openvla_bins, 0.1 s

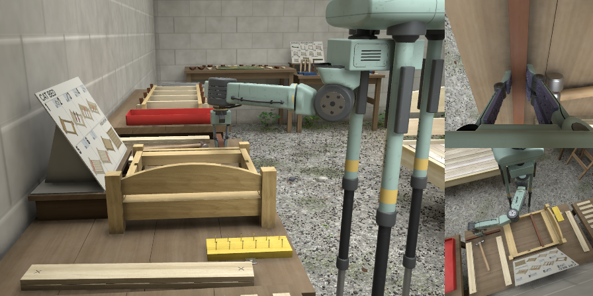R -6 -12 1810, 1 97 25, -100 3 -6, 23. Base. Camera 489, -1 -96 -26

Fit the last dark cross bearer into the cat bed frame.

128 118 125 128 128 128 25 128 128 128
